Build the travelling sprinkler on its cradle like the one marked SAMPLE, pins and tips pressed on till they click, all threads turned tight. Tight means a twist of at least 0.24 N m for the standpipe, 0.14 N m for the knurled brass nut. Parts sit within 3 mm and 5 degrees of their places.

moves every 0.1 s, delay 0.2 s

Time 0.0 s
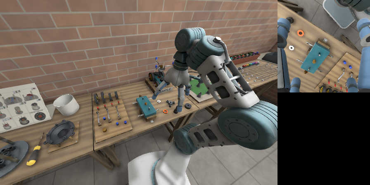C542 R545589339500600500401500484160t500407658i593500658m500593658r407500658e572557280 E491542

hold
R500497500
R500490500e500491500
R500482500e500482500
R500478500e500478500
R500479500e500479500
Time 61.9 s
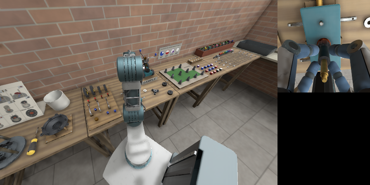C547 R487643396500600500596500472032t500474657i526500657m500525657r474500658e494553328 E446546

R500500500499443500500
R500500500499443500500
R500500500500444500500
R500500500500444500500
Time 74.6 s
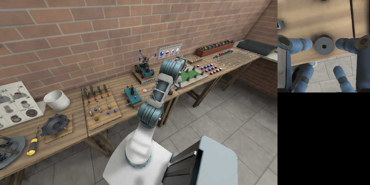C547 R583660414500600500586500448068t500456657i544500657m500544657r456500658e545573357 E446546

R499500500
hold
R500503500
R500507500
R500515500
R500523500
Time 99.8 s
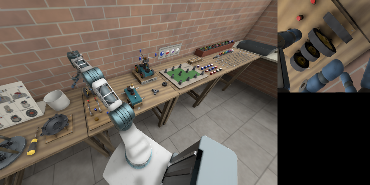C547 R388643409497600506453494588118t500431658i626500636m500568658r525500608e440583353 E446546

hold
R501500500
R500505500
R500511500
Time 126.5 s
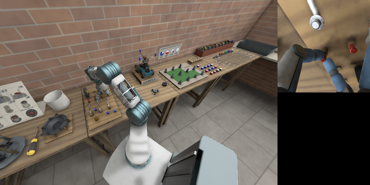C547 R425668402513598514426500567005t500488655i612500648m500512655r387500647e464573350 E446546

Ri498500501r507500504
Ri501500499r508500504
Rr507500504
Ri499500501
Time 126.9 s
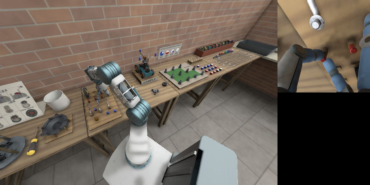C547 R425668402513598514426500567005t500488655i605500653m500512655r395500652e464573350 E446546

Ri497500502
R500499500
R500494500i501500499
R500486500
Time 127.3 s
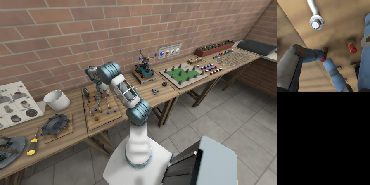C547 R425668402513598514426500567005t500488655i605500653m500512655r402500656e464573350 E446546

R501475499500501500500i501500499
R504465496500502500500i498500501
R511461489500504500500
R519463481500507500500i496500502
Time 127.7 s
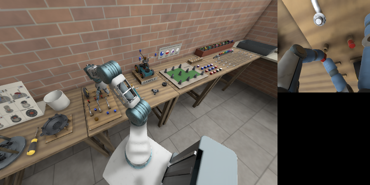C547 R425662402513598514426500567005t500488655i606500652m500512655r402500656e465571348 E446546

R528474474500511500500e530483481
R533487469500513500500e535485481
R538497468500513500500i497500501
R540501469500511500500
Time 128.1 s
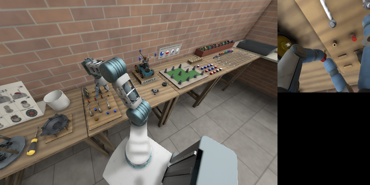C547 R433647395513598513433499574005t500488655i602500654m500512655r402500656e475563341 E446546

R542504471499510500500i497500501
R545506474499508500500
R547508477499506499500
R547510479499505500500
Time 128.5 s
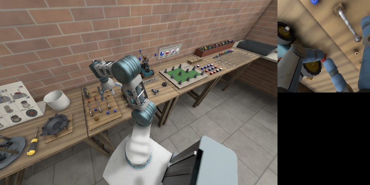C547 R450647382515598512446498584005t500488655i599500655m500512655r402500656e491557333 E446546

R542514482499504500500
R535516485500503500500
R522516491
R511513495
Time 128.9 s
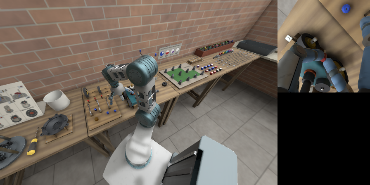C547 R469652373515598511453498588005t500488655i598500655m500512655r402500656e507554325 E446546

R503508498
hold
R500500500
hold
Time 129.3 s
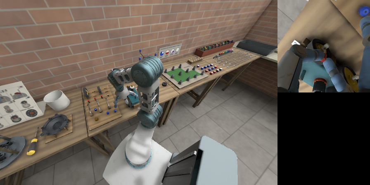C547 R475657370516598511454498589005t500488655i598500655m500512655r402500656e510554324 E446546

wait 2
R500501501500500499500
R501503501
R501505501501501499500
R501506500
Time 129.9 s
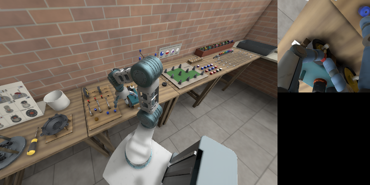C547 R475657371516598510454498589005t500488655i598500655m500512655r402500656e509554324 E446546

R500506500
R499505500
R499505500
R499506500
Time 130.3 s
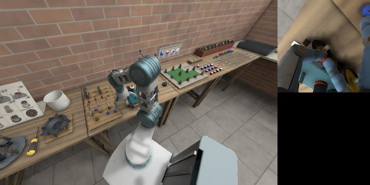C547 R476660371517598511455498589005t500488655i598500655m500512655r402500656e508554325 E446546

R500506500500499500500
R500506500
R500507500
hold
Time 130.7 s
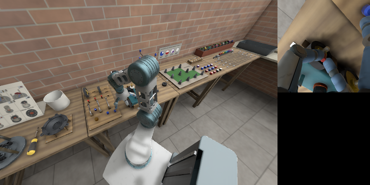C547 R476661371518598512455498589005t500488655i598500655m500512655r399500654e507554326 E446546

hold
hold
R499501500t500510495m500484491r502500501
R500500500t500501500m500501500r501500500
R500500500t500498500m500502500r501500500
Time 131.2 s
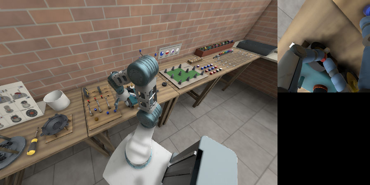C547 R476663371518598512455497589005t500488655i598500655m500512655r398500654e506554326 E446546

R500500500r501500500
R500497501
R500493501499500501500r501500501
R500491501498500501500r502500501
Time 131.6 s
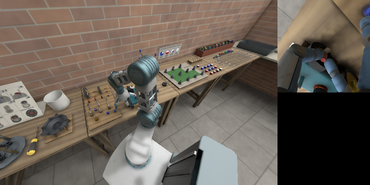C547 R476662371518598511455498589010t500486656i598500655m500515656r397500653e507554326 E446546

R500492501498500500500t500499500i502500499r499500500
R500495502t500497501i513500493m500502501r489500494
R500498501t500496502i518500489m500504502r486500491
Ri517500489r486500490
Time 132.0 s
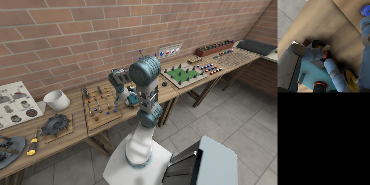C547 R476659371517598510455499589010t500486655i598500655m500514655r399500654e508554325 E446546

Rt500498501i515500489m500503501r489500491
Rt500504501i511500491m500497501r490500492
Rt500504500r493500494
Rt500505500
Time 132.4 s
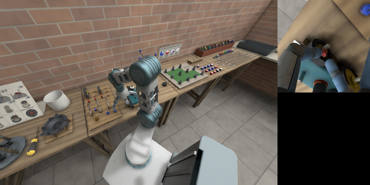C547 R476659371517598509455499589017t500482657i616500644m500518657r383500644e508554325 E446546

Rt500506500m500495500
Rm500495500
Rt500505500m500495500
Rt500505500m500495500
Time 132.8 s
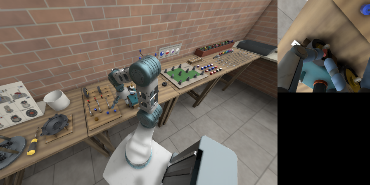C547 R476659371517598509455499589008t500487658i624500638m500514658r376500638e508554325 E446546

Rm500495500
Rt500509495i499500501m500486492r501500502
Rt500522485i498500503m500468476r503500503
Rt500517489i493500506m500475483r507500506
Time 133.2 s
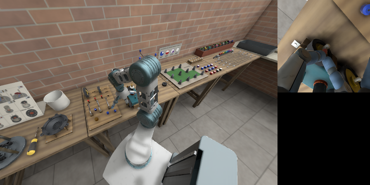C547 R476659371517598509455499589000t500493658i624500638m500509658r376500638e508554325 E446546

R500503500t500511494m500484490
R500506500t500504498i493500505m500494496r507500505
R500508500t500502499i493500505m500497498r507500505
R500511500t500505497i493500505m500491495r507500505
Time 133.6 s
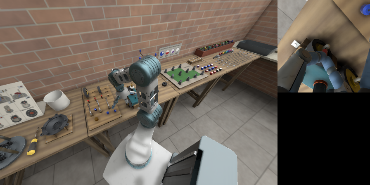C547 R476659371517598509455499589000t500494657i619500643m500507657r381500643e508554326 E446546

R500512500t500505497i496500503m500489494r504500503
R500512501t500507497i499500501m500487493r501500501
Rt500507497i502500499m500486493r498500499
R501510502t500508496m500484492
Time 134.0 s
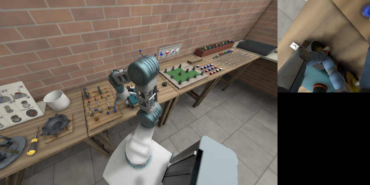C546 R476661371517598509455499589000t500495656i611500648m500509657r388500648e507554327 E446546

Rt500509496i502500499m500483491r498500499
Rt500510495m500481490
R500509502
R500505501t500504497i502500498m500489493r498500498
R498498501t500492500i507500494m500503498r493500494
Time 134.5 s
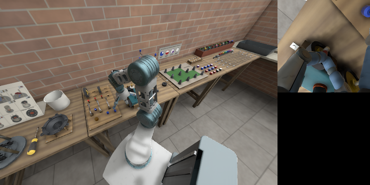C546 R476661371517598510455499589000t500495656i614500646m500509658r386500646e507554327 E446546

R492485501t500484501i509500492m500513500r491500493
R482471501t500484501i508500493m500514501r492500493
R469470501
R457476503499499500500
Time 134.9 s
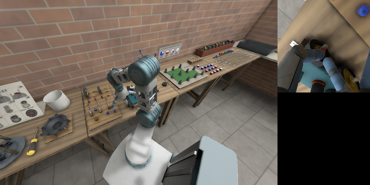C547 R473657371517598509455499589011t500485657i621500641m500514657r379500641e507554325 E446546

R450482504t500499500m500502500
R448486504e465507513
R448489505
R449492507
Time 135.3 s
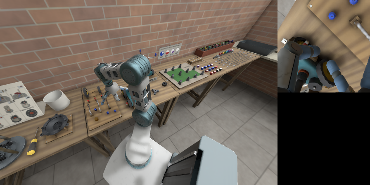C547 R455647372517598509454500589026t500477657i624500638m500522658r376500638e499554327 E446546

R447496510
R448499512501499500500
R450501515
R450504517
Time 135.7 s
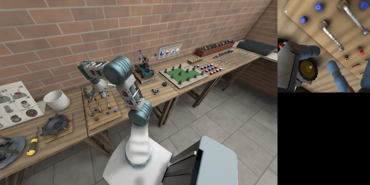C547 R433644376517598508454500589026t500477657i624500638m500522658r376500638e481558333 E446546

R451508519
R453511519
R458515518
R465518515
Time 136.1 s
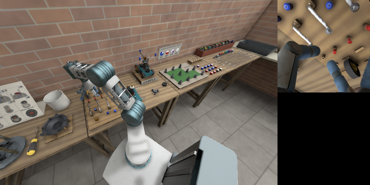C547 R412646383517598508454501589026t500477657i624500638m500522658r376500638e459566338 E446546

R478517510
R490513505
R497506502
R499502501500499501500
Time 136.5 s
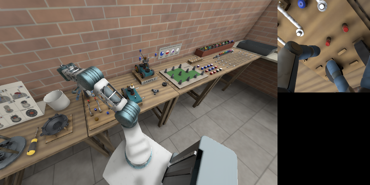C547 R399653388517598509454500589026t500477657i624500638m500522658r376500638e443575341 E446546

hold
R501500500500500500500
hold
hold
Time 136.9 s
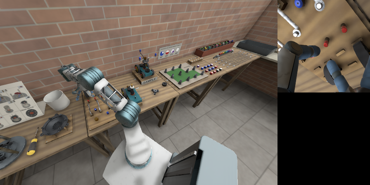C547 R398654388517598509453500588026t500477657i624500638m500522658r376500638e442576342 E446546

R500506501
R500513501
R500523500e504511506
R500529499
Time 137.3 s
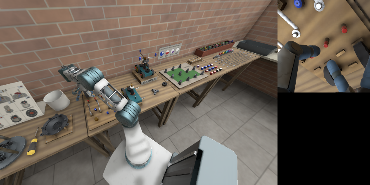C547 R398656389517598509453500588026t500477657i624500638m500522658r376500638e442576342 E446546

R501526500
R500518500
R499508500
R500502500
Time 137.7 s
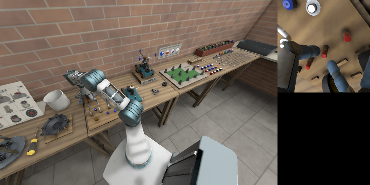C547 R399666388517598509453500588026t500477657i624500638m500522658r376500638e443581344 E446546

hold
hold
Rt500511500m500489500
Rt500505498i499500501m500491496r501500501
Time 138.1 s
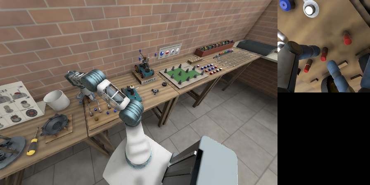C547 R398668388517598509453500588026t500477657i624500638m500522658r376500638e443582345 E446546

R501500501t500503500i501500500m500496500r500500499
Rt500502500m500498499r500500499
Rt500511496i497500503m500486493r502500502
Rt500503501i499500500m500497501r499500500
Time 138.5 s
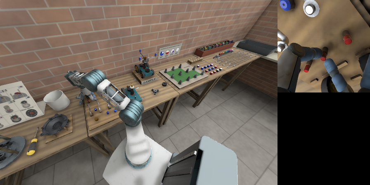C547 R399668388517598509453500588012t500483656i624500638m500514656r377500639e444582345 E446546

Rt500502498m500496498
Rt500511493i497500503m500483490r504500504
Rt500520487i495500504m500471479r506500505
Rt500521487i493500505m500469477r507500506
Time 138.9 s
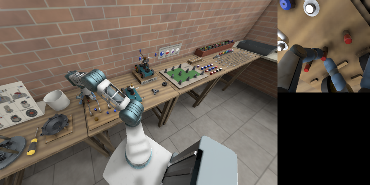C547 R399668389517598509453500588008t500486657i623500639m500513657r376500638e444581345 E446546

Ri493500505r507500505
Ri493500505r507500505
Ri493500505r507500505
Ri493500505r507500505
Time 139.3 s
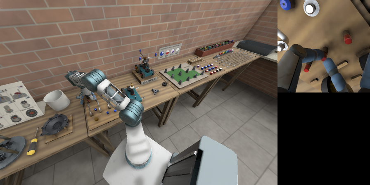C547 R399668388517598509453500588005t500487655i615500645m500512655r384500645e444582345 E446546

Ri493500504r507500505
Ri493500504r507500504
Ri493500504r506500504
hold
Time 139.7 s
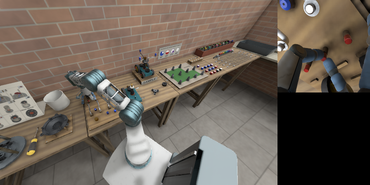C547 R399668388517598509453500588005t500487655i607500650m500512655r392500651e444582345 E446546

Ri496500503r504500502
Ri495500503r501500500
hold
R500497500r501500500
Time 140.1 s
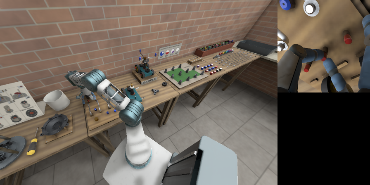C547 R399668388517598509453500588005t500487655i601500654m500512655r398500654e444582345 E446546

R500490500i498500501r503500501
R505481501
R514473502r504500502
R529471504
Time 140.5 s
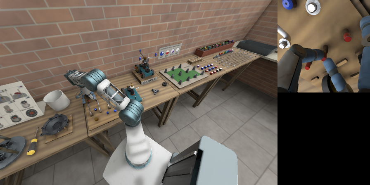C547 R399665389517598509453500588005t500487655i598500656m500512655r400500655e444581345 E446546

R542475507
R551480509
R554484509
R554487509
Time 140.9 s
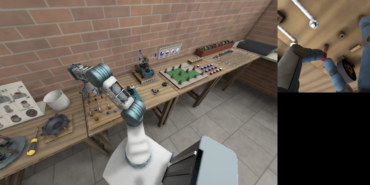C547 R413654391516598509453499588005t500487655i597500656m500512655r403500656e454572344 E446546

R554489510
R554491510
R555493510e540491498
R552499509499501499500
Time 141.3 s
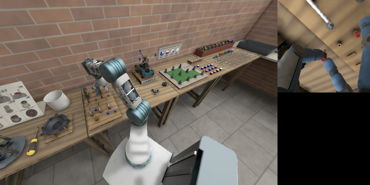C547 R436648395516598509453499588005t500487655i597500656m500512655r403500656e472564343 E446546

R548508509
R534514507
R519514504500501500500
R508510501
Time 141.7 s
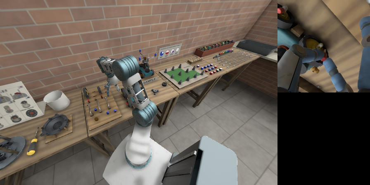C547 R457650399517598508454501589005t500487655i597500656m500512655r403500656e487561342 E446546

R502505500
hold
hold
hold
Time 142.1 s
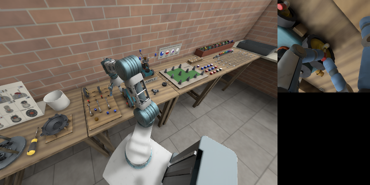C547 R461653400517598508454500589005t500487655i597500656m500512655r403500656e490561343 E446546

R500502500
R501505501500501499500
R502506501
R501505500
R501505500t500519488m500469476
R500506500
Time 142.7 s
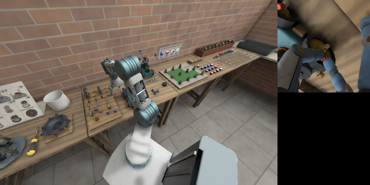C547 R461655400518598508455501589005t500487655i597500656m500512655r403500656e489562344 E446546

R500506500
R500505500
R500505500
R500507500
